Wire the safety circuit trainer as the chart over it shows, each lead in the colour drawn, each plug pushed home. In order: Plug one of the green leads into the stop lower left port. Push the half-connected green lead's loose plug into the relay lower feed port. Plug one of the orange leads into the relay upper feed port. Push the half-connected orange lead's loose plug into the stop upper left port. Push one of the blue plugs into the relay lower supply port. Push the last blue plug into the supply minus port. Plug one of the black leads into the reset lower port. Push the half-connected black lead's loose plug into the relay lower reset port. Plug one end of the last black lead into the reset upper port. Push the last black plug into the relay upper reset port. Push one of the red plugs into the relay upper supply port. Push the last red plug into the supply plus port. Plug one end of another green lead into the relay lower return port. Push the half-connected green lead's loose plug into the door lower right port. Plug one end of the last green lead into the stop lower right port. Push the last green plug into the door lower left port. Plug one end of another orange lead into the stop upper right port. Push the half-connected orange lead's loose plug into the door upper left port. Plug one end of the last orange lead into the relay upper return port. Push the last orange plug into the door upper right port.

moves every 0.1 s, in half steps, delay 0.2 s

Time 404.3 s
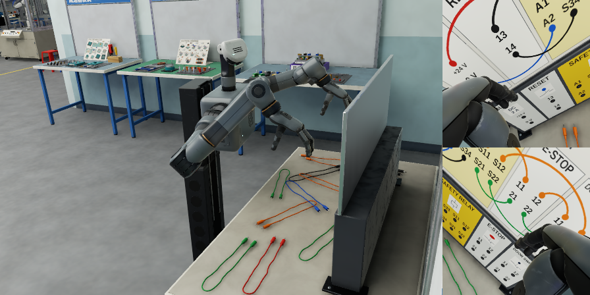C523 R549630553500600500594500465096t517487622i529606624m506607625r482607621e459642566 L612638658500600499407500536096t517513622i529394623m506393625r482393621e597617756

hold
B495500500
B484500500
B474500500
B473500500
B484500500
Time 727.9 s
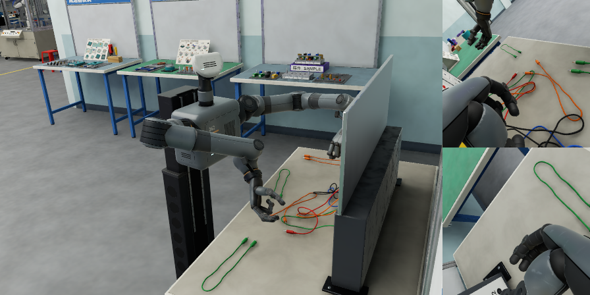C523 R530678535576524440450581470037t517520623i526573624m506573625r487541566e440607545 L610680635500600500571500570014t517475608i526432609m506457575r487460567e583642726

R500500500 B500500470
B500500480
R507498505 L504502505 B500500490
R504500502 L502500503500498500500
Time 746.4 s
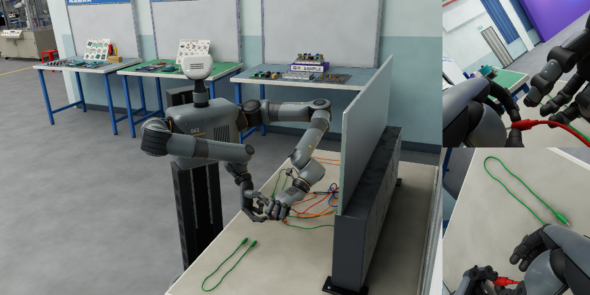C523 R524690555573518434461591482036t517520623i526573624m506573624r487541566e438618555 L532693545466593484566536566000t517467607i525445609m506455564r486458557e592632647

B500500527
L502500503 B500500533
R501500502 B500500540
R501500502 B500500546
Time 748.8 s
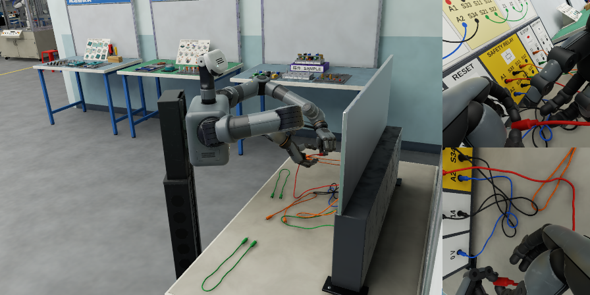C523 R592690672591518537499591457036t517520623i526573624m506573624r487541566e554618595 L605693675500593462469536588000t517467607i525445609m506455564r486458557e539632774

B500500562
B500500556
B500500549
R500500497 L500500497 B500500544
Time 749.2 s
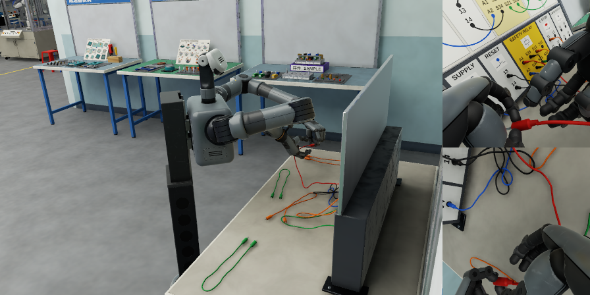C523 R588690698582518554508591458036t517520623i526573624m506573624r487541566e567618615 L600693703507593463452536580000t517467607i525445609m506455564r486458557e516632787

B500500538
B500500531
L500498497 B500500524
B500500517
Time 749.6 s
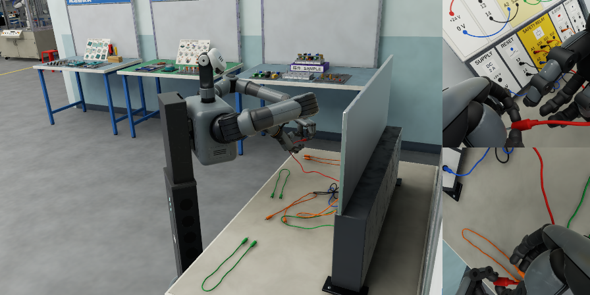C523 R583690714574518565513590460036t517520623i526573624m506573624r487541566e574618629 L594693721512593464441536573000t517467607i525445609m506455564r486458557e499632793

R500500497r500499501 L502500496 B500500510
hold
hold
hold
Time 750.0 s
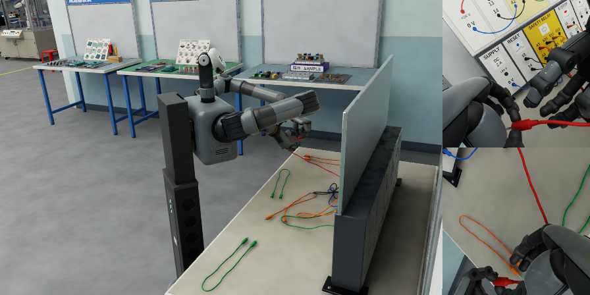C523 R581690721570518569516590460036t517520623i526573624m506573624r487540567e576618635 L591693728514593465437536569000t517467607i525445609m506455564r486458557e493632794

hold
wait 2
R500500500r500501499
R505502506502502499500t500504500i500496500m500495500
R514506517502508496500
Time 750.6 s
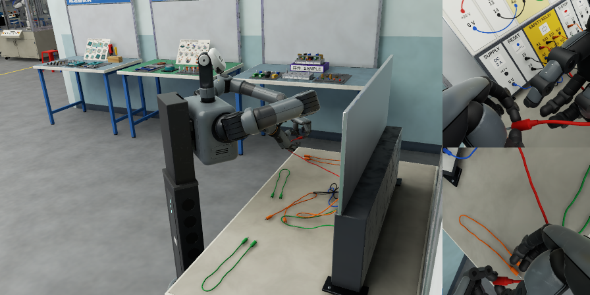C523 R581690720570518569516590460036t517520623i526573624m506573624r487540567e576618635 L592693728514593465437536569000t517467607i525445609m506455564r486458557e493632794

R520510525502512496500t500504500i500496500m500495500
R522512528503514495500t500504500i500496500m500497500
R517508522503512495500m500498500
R509504511t500503500i500499500m500498500
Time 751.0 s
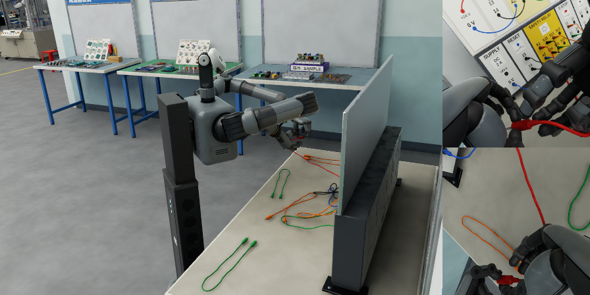C523 R583692723573516566516590460029t517524623i526569624m506568624r487541566e575620639 L592693728514593465437536569000t517467607i525445609m506455564r486458557e493632794

R501500504t500501500i500499500m500499500
Rt500502500i500499500m500498500
Rt500508498i500496499m500496498r500500498 L498500501
Rt500504500i500496500m500497500r500499500
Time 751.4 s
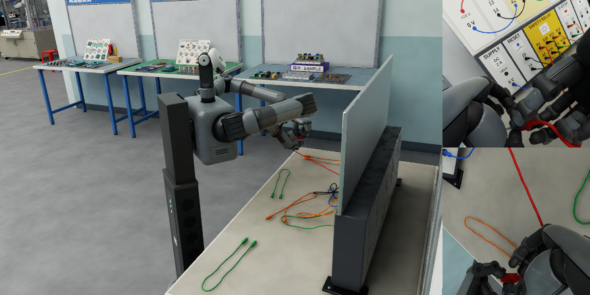C523 R586693726577514562516590460023t517527623i525567624m506566624r487541567e575622642 L592693728514593465437535569000t517467607i525445609m506455564r486458557e493632794

Rt500503501m500496501
Rt500496501i500498501
Ri500496500m500495500
Ri500496500m500494500
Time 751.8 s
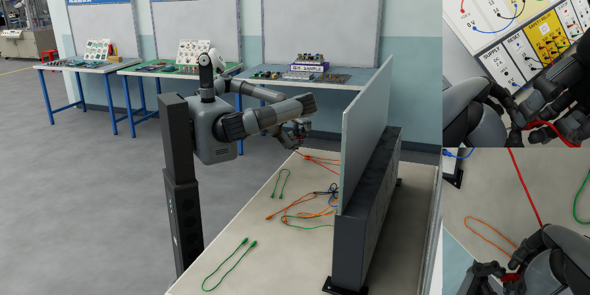C523 R586693726577514562516590460015t517531623i525563624m506562624r487540566e575622642 L592693728514593465437535569000t517467607i525445609m506455564r486458557e493632794

Ri500495500m500494500
Ri500496500m500495500
Ri500495500m500494500
Ri500499500m500494500
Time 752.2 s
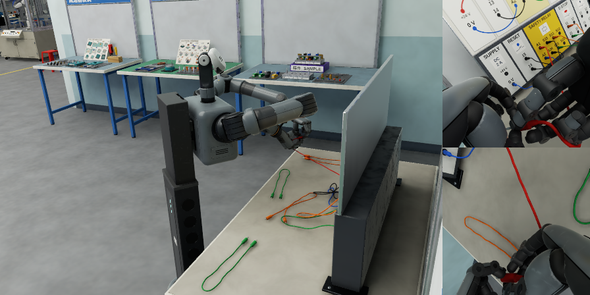C523 R586693726577514562516590460013t517528624i525559625m506556625r487540567e575622643 L592693728514593465437535569000t517467607i525445609m506455564r486458557e493632794

Rt500502500i500499500m500496500 L499500498t504491497
Rt501512498i500494498m500496497r500500499
Rt502523493i499488496m500491494r500500497
Rt503531487i499482493m500487491
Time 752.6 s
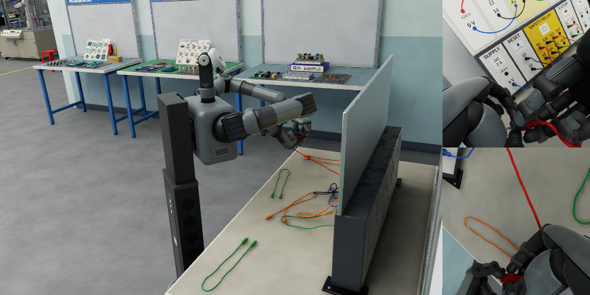C523 R586693726577514562516590460009t517528624i524557625m506550625r487540567e575622643 L592693728514593465437536569000t517467607i525445609m506455564r486458557e493632794

Rt504530487i498481492m500487492r500500497
Rr500500497
Rm500490494
Rt504529487i498479491m500490494r500500497
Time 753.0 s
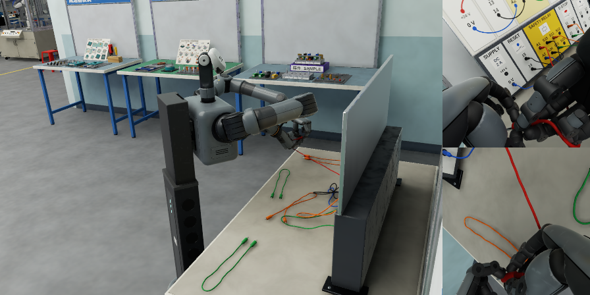C523 R586693726577514562516590460000t517535622i524557625m506544621r487541564e575622643 L592693728514593465437535569001t518467607i525445609m506455564r486458557e493632794

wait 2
Rm500490494r500501497 Lt502494498i500506497
Lt501499499i500502499
Lt500501500i500499500
Rt504530487m500490494r500501498 Lt500501500i500498500
Lt500501500i500498500
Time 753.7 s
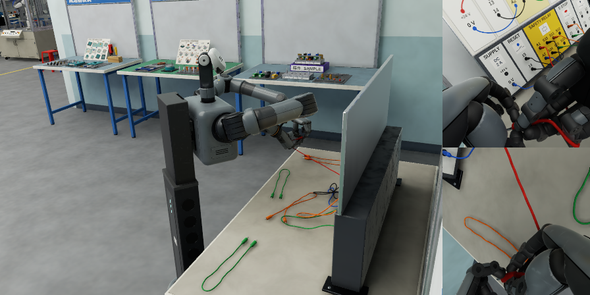C523 R586693726577514562516590460000t516535622i524557626m506544622r487542559e575622643 L592693728514593465437536569001t518468608i525445609m506455564r486458557e493632794

Lt500502500i500497500
Lt501506500i501492500m500501503r500501502
Ri498477491m500489493r500500499 Lt501509500i501490500m500500506r500501505
Lt500506500m500501507r500502506
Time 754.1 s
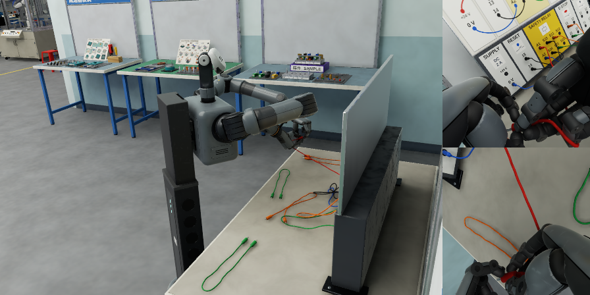C523 R586693726577514562516590460000t516536623i524557626m506544622r486543557e575622643 L592693728514593465437535569004t517470608i525443609m506455564r486458557e493632794

Lm500500506r500501506
L501498502t499499500m500500505r500501505
L504496505t500498500
R497498502500500500500 L504490512t500497500m500500502
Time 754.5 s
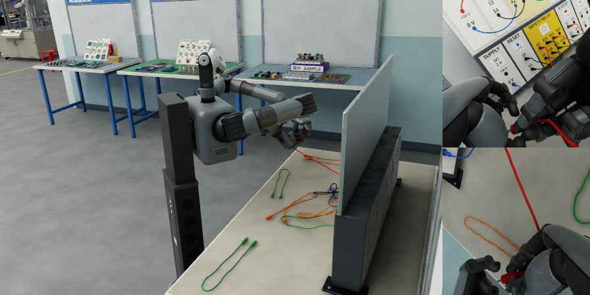C523 R586693726577514562516590461000t516536623i524557626m506543622r486543557e575622643 L592693728514593465437535569016t518478608i526433609m506456570r487459562e493632794

L506480526503502500500t500498500
R500498500 L499470544506504501500
R506500495500504500500 L477470567511506504500
R518500481497512502500 L452476584518510506500e452472513
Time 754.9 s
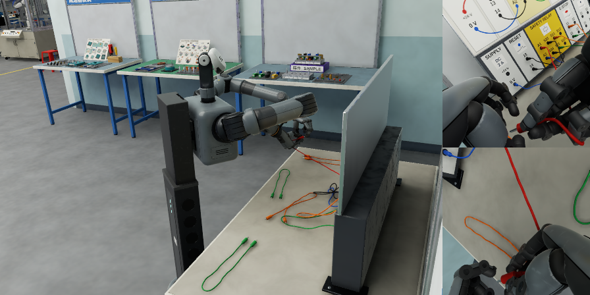C523 R586693726577514562516590460000t516536623i524557626m506543622r486543557e575622643 L592691729514593465438535570015t517476608i526432609m506456574r487460566e492631794

R540498458492524503500 L437480594521512507500e446468512
R562496433490532503500 L434480594521512507500e442472510
R578496418487538503500 L432482595522512508500e445478508
R582498414485542504500 L432482595522514508500e450478504
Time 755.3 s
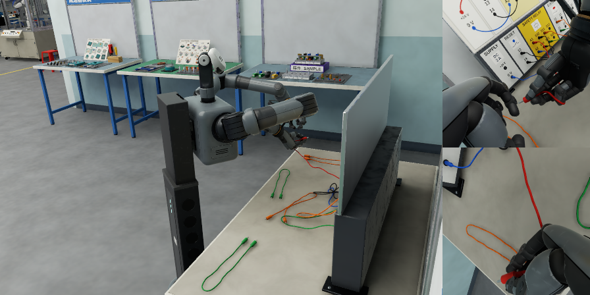C523 R590693721582516555512589457000t516536623i524557626m506543622r486543556e576622640 L584685748509597476441525577014t517475608i526432609m506456574r487460566e483626797

R585498414485544504500 L432482598522514508500e450478501
R582498417485542504500 L439484590521512507500e459482500
R582498417485542504500 L451488570516510508500
R582498417485542504500 L468492543511506507500
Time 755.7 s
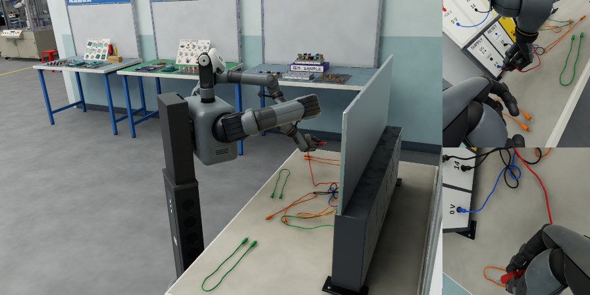C523 R608692702594523527495584447000t516536623i524557626m506543622r486543556e577621633 L570682769503600491448509585014t517475608i526432609m506456574r487460566e471622798

R585498414485542504500 L486496521
R585502414485542504500
R579510422485542504500
R566520432485538504500
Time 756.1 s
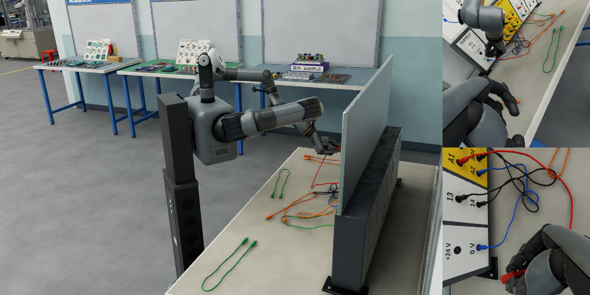C523 R625692683596527495475578442000t516536623i524557626m506543622r486543556e577623628 L562680780500600499452501588014t517475608i526432609m506456574r487460566e466620798

R547522450488530502500
R528520470493522501500
R513510487
R502504496498502501500
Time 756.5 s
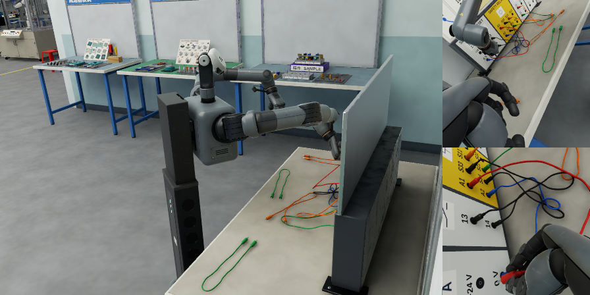C523 R638695668590528468458571444000t516536623i524557626m506543622r486543556e578629631 L562680780500600500452500588014t517475608i526432609m506456574r487460566e467620798

hold
hold
hold
hold
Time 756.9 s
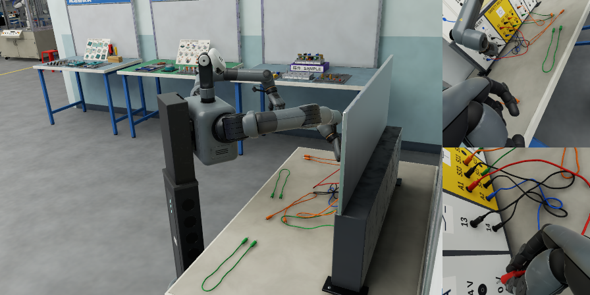C523 R641697665588528461454570445000t516536623i524557626m506543622r486543556e578630633 L562680780500600500452500588014t517475608i526432609m506456574r487460566e467620798

R516500495500502497500
R531500488499504496500
R536502484498502497500
R534500485498502497500
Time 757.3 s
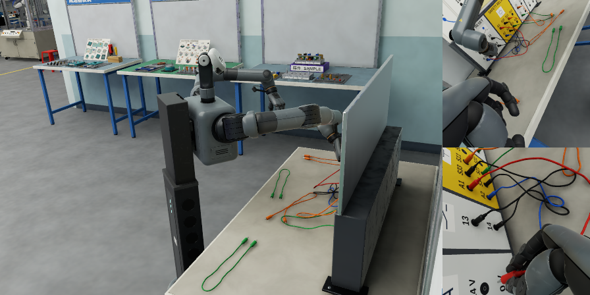C523 R643697665588527460454570446000t516536623i524557626m506543622r486543556e578631633 L562680780500600500452500588014t517475608i526432609m506456574r487460566e467620798

R530500486
R524500486
R522500485
R526498484
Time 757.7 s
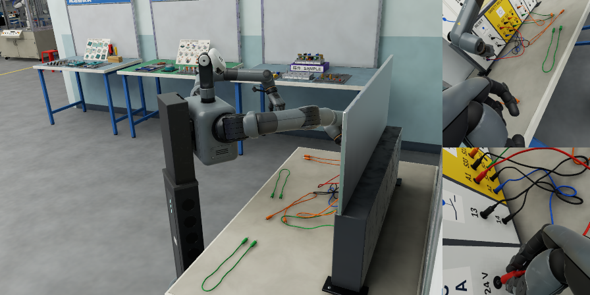C523 R650697662588525459454570446000t516536623i524557626m506543622r486543556e578633635 L562680780500600500452500588014t517475608i526432609m506456574r487460566e467620798

R526500484
R529502482
hold
R520500487
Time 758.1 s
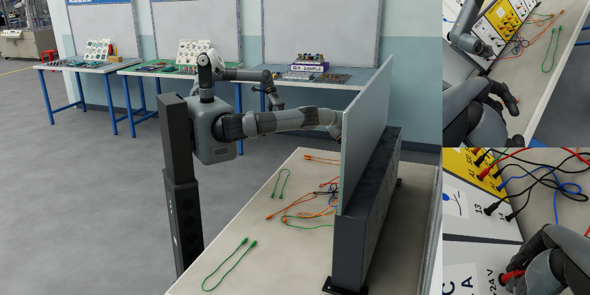C523 R652697660588525459454570445000t516536622i524557626m506543622r486543556e578633635 L561680780500600499452500588014t517475608i526432609m506456574r487460566e466620798

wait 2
R517500489t504526489i498480492m500493495r500500501
R513500490t503510496i500494497m500508501r500498504
R508500494t501491501i501510499m500523503r500498508
R502502496t501484502i501514499m500526503r500500507
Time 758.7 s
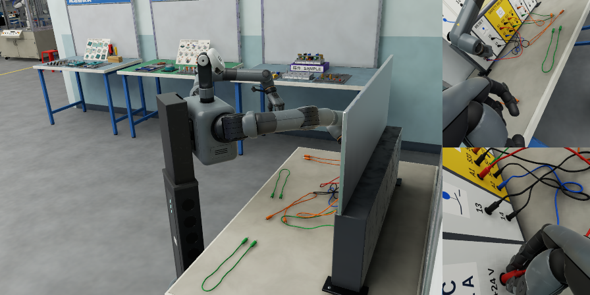C523 R653697660588525459454570445000t516537622i524557626m506543622r486543556e578634635 L561680780500600499452500588014t517475608i526432609m506456574r487460566e466620798

R492502499t501480502i501514499m500523502r500500507
R478500507t500488501i501509499m500513500r500499506
R463496521t500497500i500503499m500505500 L496500501
R449494533500498500500r500499501 L497500502
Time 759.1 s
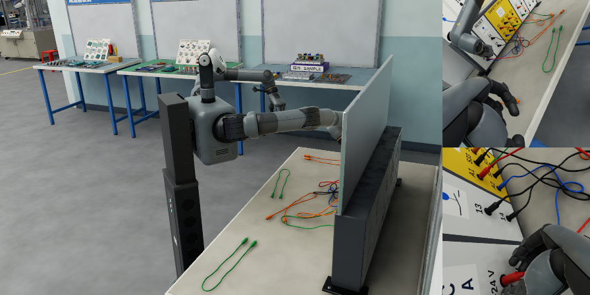C523 R653697660588525459454570446029t517523624i526570625m506568625r487541565e578633634 L563680779499600500452500588014t517475608i526432609m506456574r487460566e467620798

R441482535500496500500r500500499
R437466527502492499500r500500498
R435456511506478498500
R434452494510460500500e492430419 L499498498502500499500
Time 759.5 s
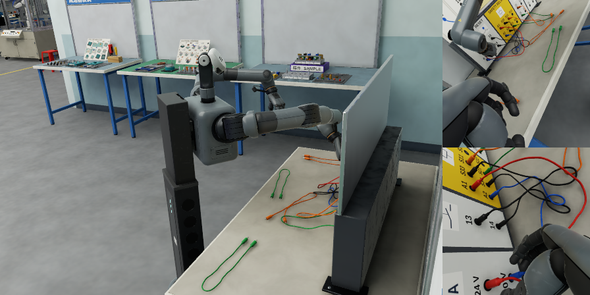C523 R641694667589525461456571444037t517520624i526573624m506573625r487540568e578631634 L562680780500600499452500588014t517475608i526432609m506456574r487460566e467620798

R434454478513448500500
R435458470516440500500
R435462467516436500500 L502500496
R438464470513440500500
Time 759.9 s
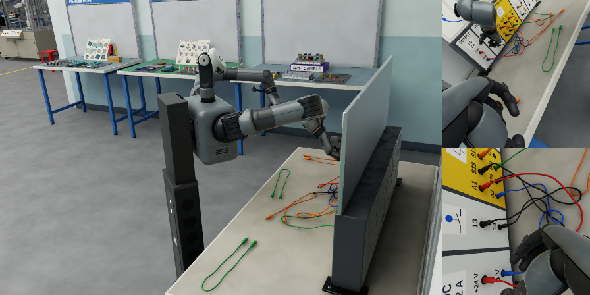C523 R627685666596526492475575439037t517520624i526573624m506573625r487540567e576617618 L562680780500600500452500588014t517475608i526432609m506456574r487460566e466620798

R449472477510450500500
R463480486507464499500
R481490495504482499500 L500500503
hold
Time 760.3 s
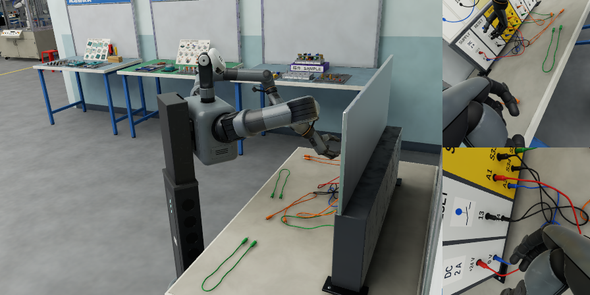C523 R615678662591525534500581442037t517520624i526573624m506573625r487540567e564610590 L562680779500600500452500588014t517475608i526432609m506456574r487460566e467620798

L500502503
hold
R500500497 B500500501
L500498497 B500500507
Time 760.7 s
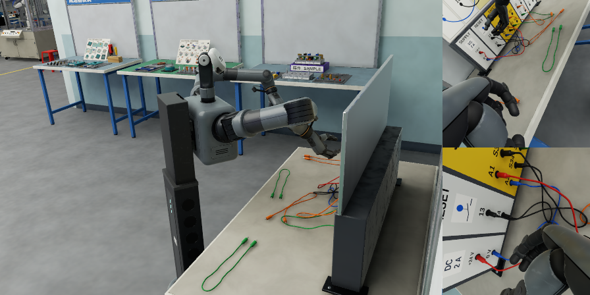C523 R614678662589524538503582443037t517520624i526573624m506573625r487540567e560610585 L562680780500600500452500588014t517475608i526432609m506456574r487460566e466620798

B500500518
R500500503 L500500503 B500500532
B500500545
R499498506 B500500556
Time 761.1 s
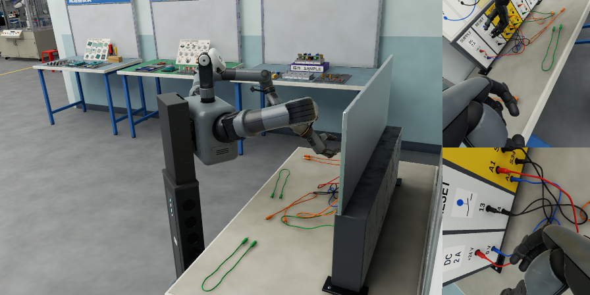C523 R614678666588524541504582443037t517520624i526573624m506573625r487540567e561610587 L559680782500600500449500586014t517475608i526432609m506456574r487460566e464620798

L497500502 B500500564
R498498501500498500500 B500500570
L497498500 B500500574
B500500577
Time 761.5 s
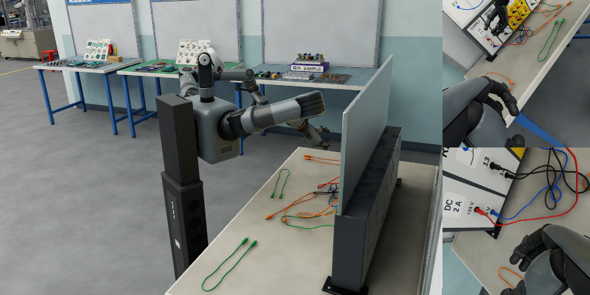C523 R612678692580524555514582445037t517520624i526573624m506573625r487540567e573610603 L538680797500600500435500576014t517475608i526432609m506456574r487460566e444620796

R498500501 B500500578
B500500576
B500500571
B500500563
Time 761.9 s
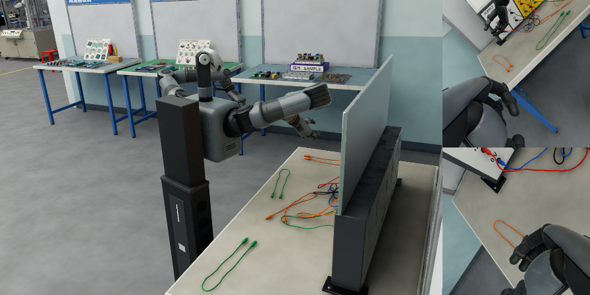C523 R602678725565524573526582450037t517520624i526573624m506573625r487540567e585610629 L506680810500600500420500560014t517475608i526432609m506456574r487460566e415620788

B500500555
R502500496 L503500498 B500500545
B500500533
B500500520
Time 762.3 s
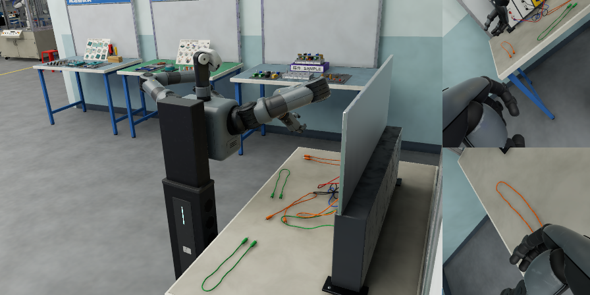C523 R590678749550524583535582455037t517520624i526573624m506573625r487540567e590610653 L480680816500600500410500544014t517475608i526432609m506456574r487460566e393620776

R503500498 B499500508
R505500496500502500500 L504498499 B490500501
B475500498
R497496492500500500500 B460500499
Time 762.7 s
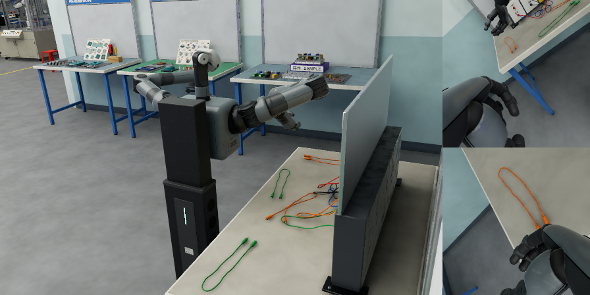C523 R585678756546524586537582457037t517520624i526573624m506573625r487540567e591610661 L472680816500600500408500539014t517475608i526432609m506456574r487460566e385620771

B450500500
B446500501
B448500501
R504504505 B456500500
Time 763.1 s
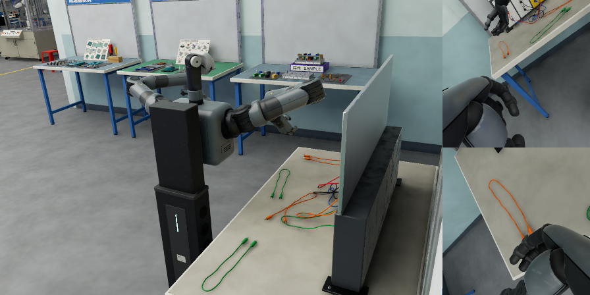C523 R577678739547524585537582456037t517520624i526573624m506573625r487540567e583610648 L463680800500600500408500540014t517475608i526432609m506456574r487460566e378620758

B469500500
B487500500
B497500497
B501500490
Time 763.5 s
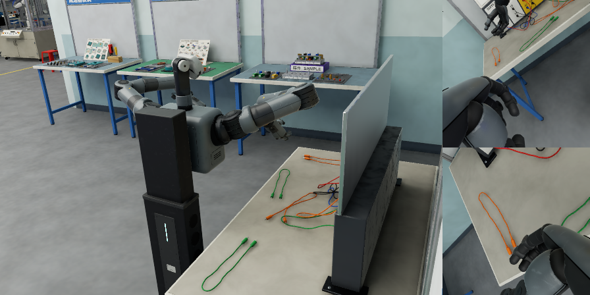C523 R568677725547524585537582457037t517520624i526573624m506573625r487540567e574610632 L455679786500600501408500539014t517475608i526432609m506456574r487460566e369620742

B501500482
B500500474
L502496493 B500500467
R501498494 B500500460
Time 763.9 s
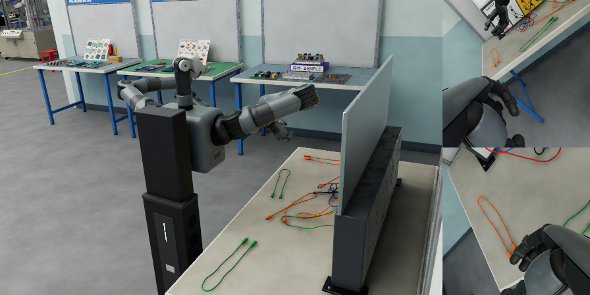C523 R570678723549524584536582455037t517520624i526573624m506573625r487540567e573610628 L459680787500600500409500542014t517475608i526432609m506456574r487460566e371620743

B500500453
B500500447
R502500499 L502500499500502500500 B500500442
B500500437
